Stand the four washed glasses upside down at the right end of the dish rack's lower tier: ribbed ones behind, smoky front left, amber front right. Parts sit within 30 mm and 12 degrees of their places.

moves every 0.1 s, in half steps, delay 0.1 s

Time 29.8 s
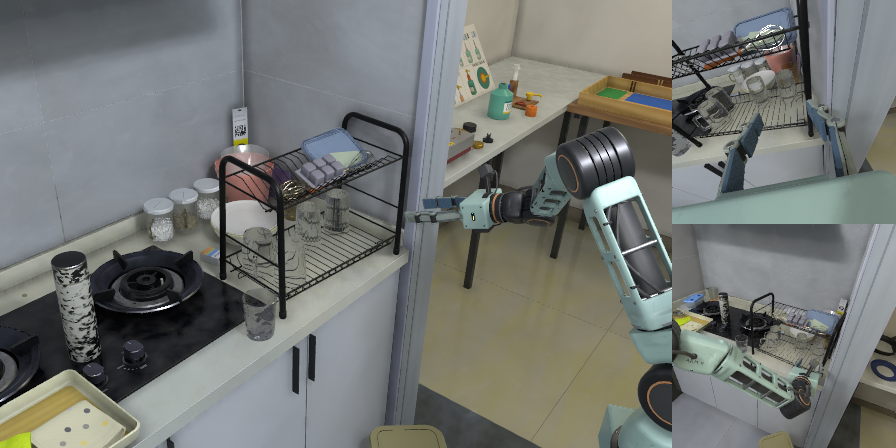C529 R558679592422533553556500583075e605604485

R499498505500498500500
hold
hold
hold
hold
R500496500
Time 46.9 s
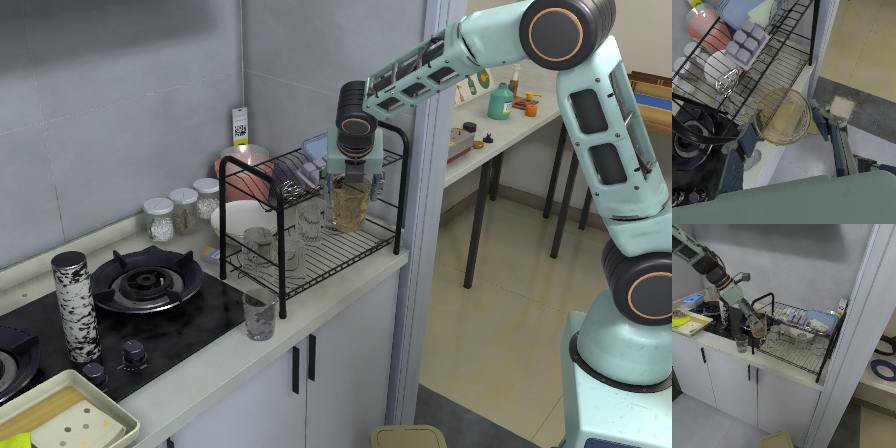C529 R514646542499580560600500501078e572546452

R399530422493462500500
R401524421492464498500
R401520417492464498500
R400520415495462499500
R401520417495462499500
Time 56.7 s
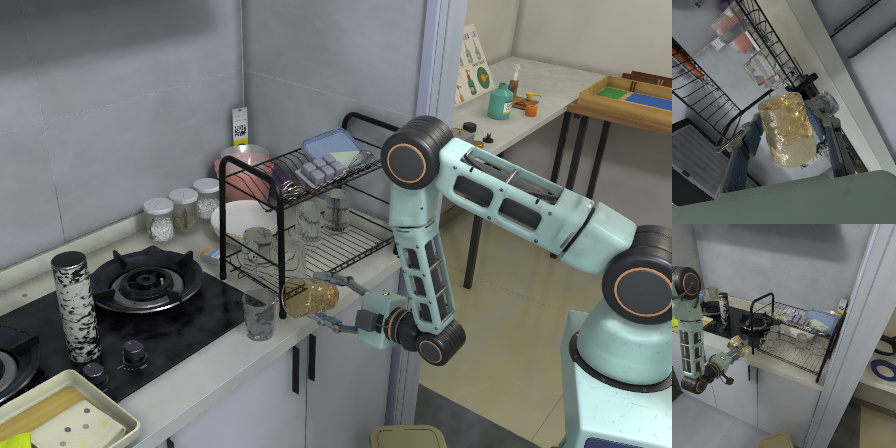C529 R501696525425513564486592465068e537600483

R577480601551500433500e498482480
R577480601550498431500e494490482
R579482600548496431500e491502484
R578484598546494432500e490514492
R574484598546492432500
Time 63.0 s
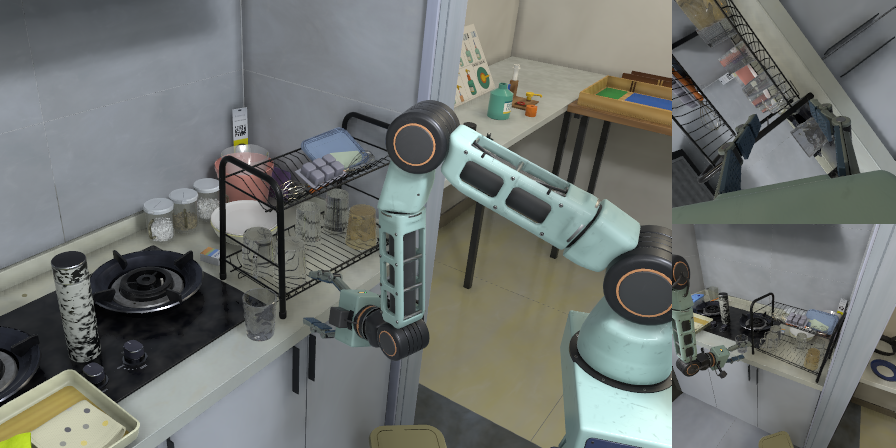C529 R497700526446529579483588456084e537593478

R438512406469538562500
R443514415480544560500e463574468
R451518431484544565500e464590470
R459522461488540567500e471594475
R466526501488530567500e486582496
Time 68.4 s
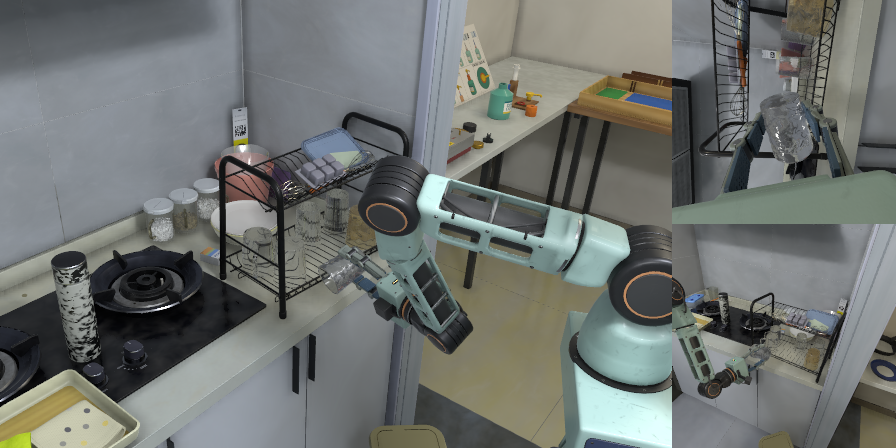C529 R519692549438503579533591523062e528613468

R544488551552486438500
R539488551553488439500
R534490550552492442500e501570495
R523492547553496444500e501560490
R512496544548500447500
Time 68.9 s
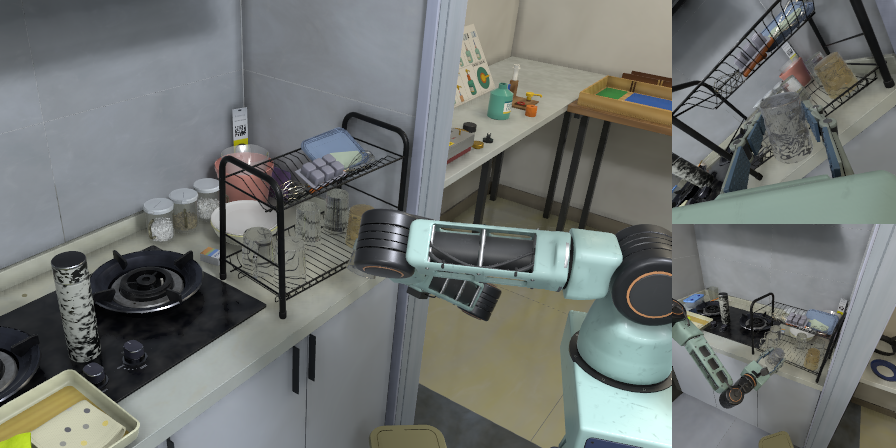C529 R530689564431505572569537563062e526631466

R503498533537502460500
R499498522523504473500
R500498512511504487500
R499498503
hold
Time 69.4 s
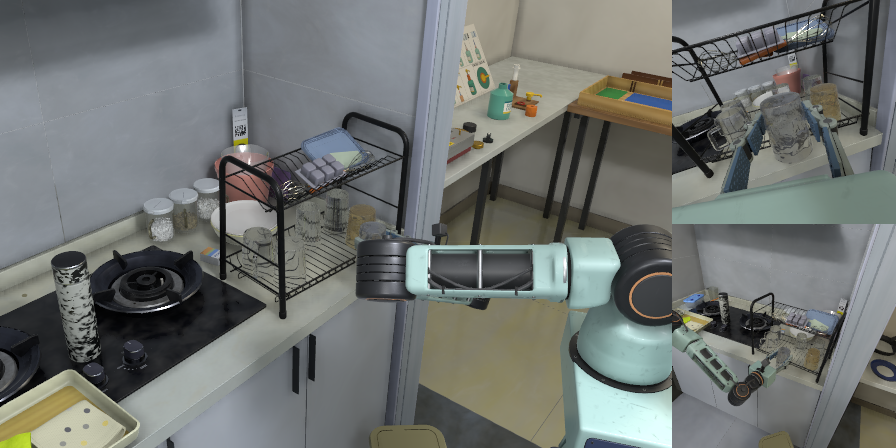C529 R530689570434506575575500566062e526641461

hold
R487500514
R473500532
R457502549502500499500
R446502559
R444502563
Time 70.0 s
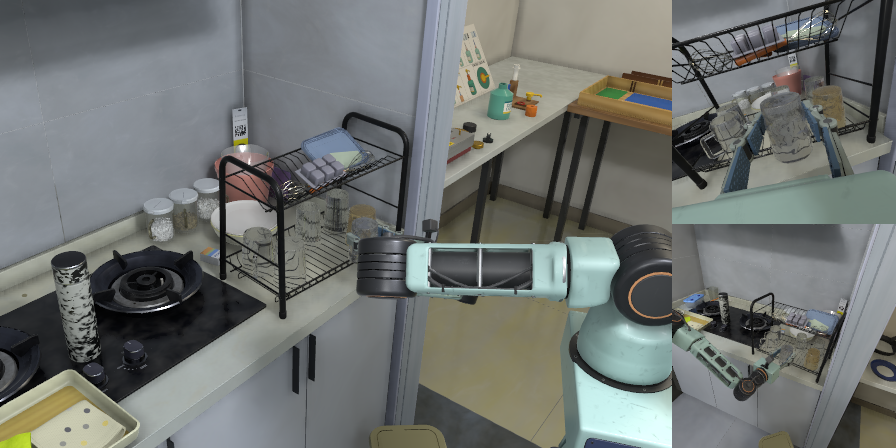C529 R524689577434505575575500567062e527641463

R444504563
R454514552
R467526538
R482536520
R492540507
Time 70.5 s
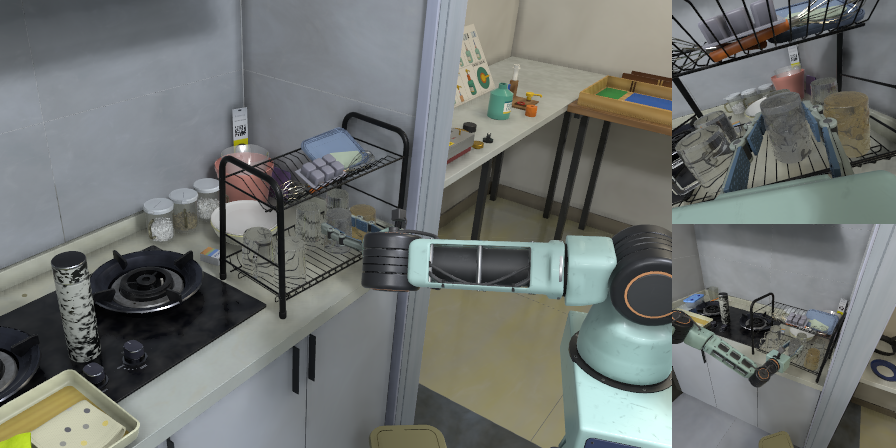C529 R511692592434505575575499566062e529643471

R501534502
R500524500e506508510
R500512500e503500510
Re500500500
hold
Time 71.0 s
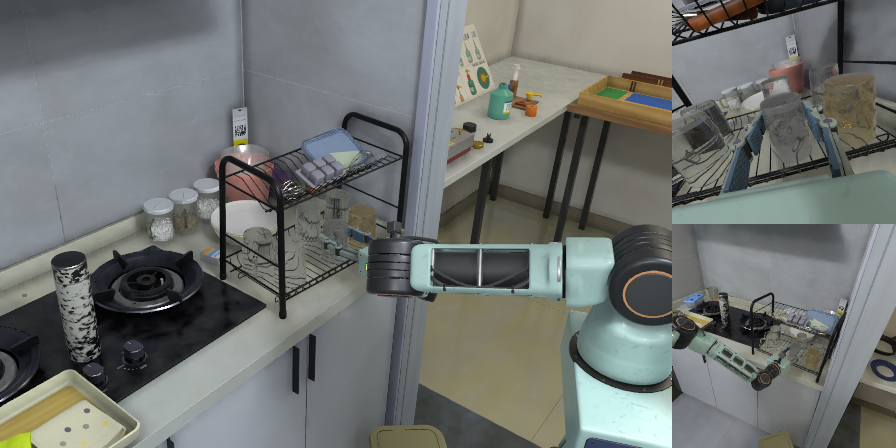C529 R510700593434505575575499566062e531647473

hold
R502502499498500501516
hold
R500502500
hold
hold
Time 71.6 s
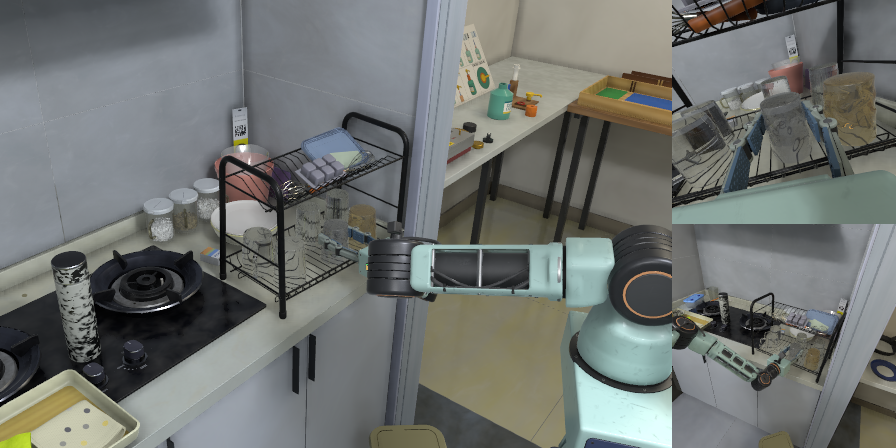C529 R510700593434505575575500566062e531647473

hold
hold
hold
hold
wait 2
R511498487
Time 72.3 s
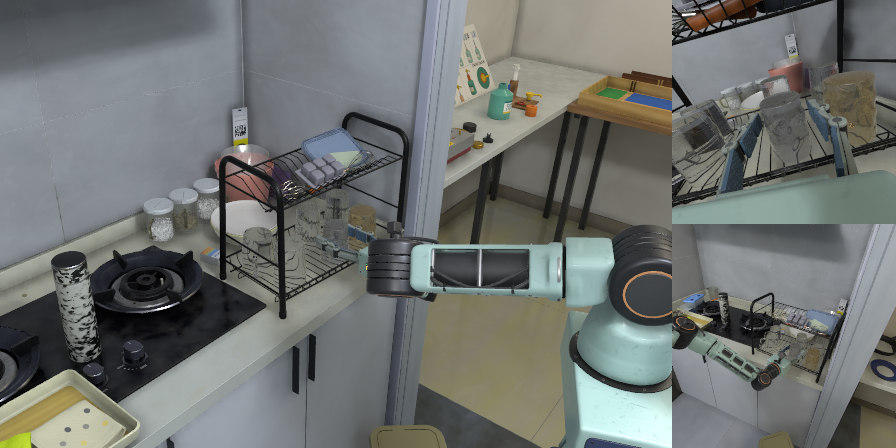C529 R510700593434505575575500566078e531647473

R522498471
R536496454
R546494443
R557488434
R567482428499500498500
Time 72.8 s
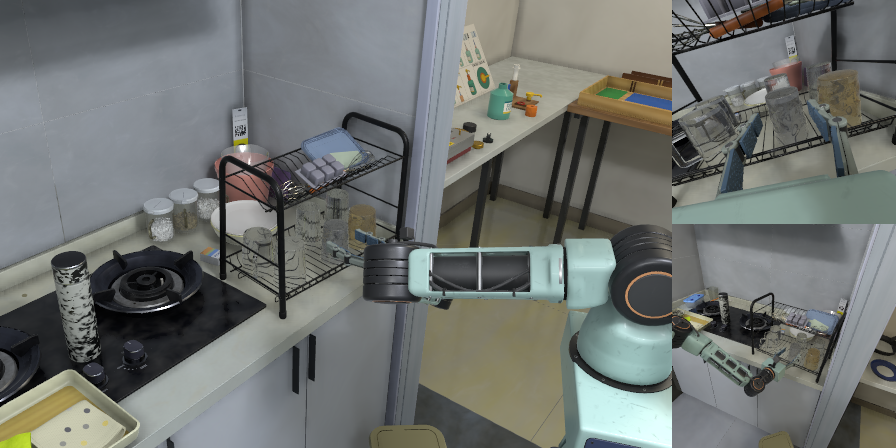C529 R516699585434505575575500566078e529646467

R576472435494500494500e490484476
R580462446489500490500e492472491
R576456463486498487500e494474497
R568458477483498487500e496476505
R550468487487500489500e499480510
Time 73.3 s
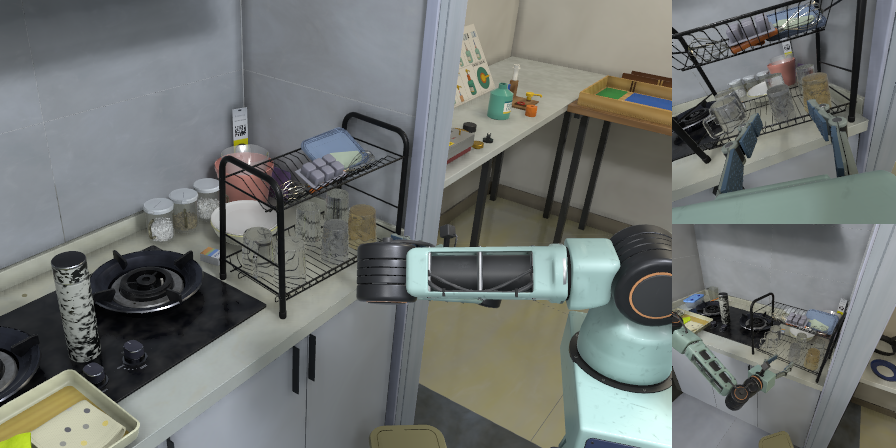C529 R536692568435514574575500566078e527641461

R535478493490500492500
R517488497
R504496500
hold
hold
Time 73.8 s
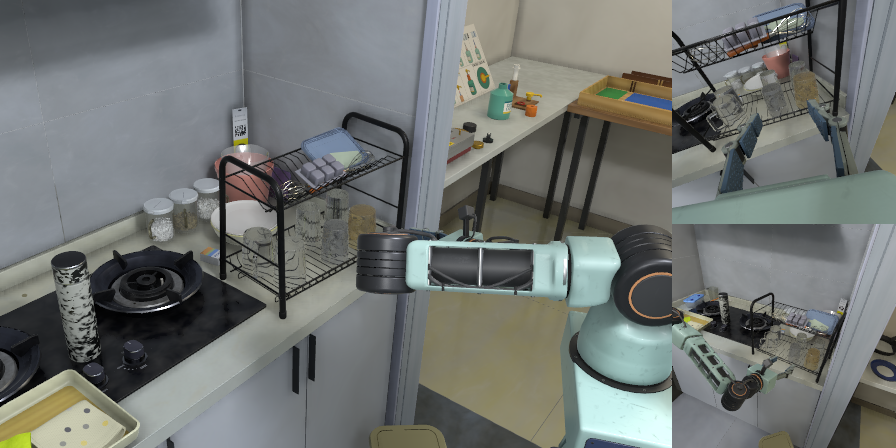C529 R546686565436526572575500566078e526638463

hold
hold
hold
R498500501
hold
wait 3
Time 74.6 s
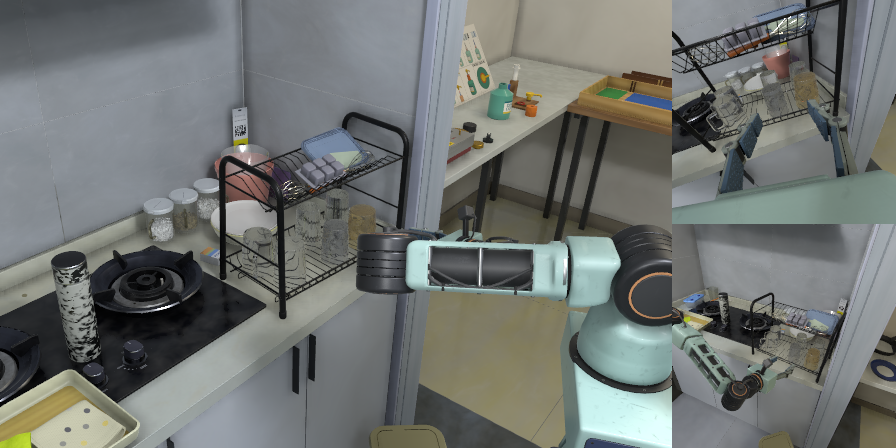C529 R545686565436526572575500566078e526638463

hold
hold
hold
hold
hold
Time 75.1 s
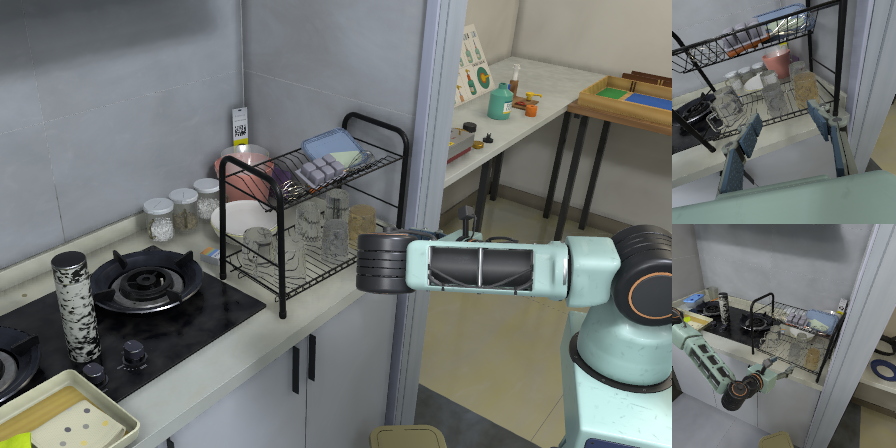C529 R545686565436526572575500566078e526638463

done
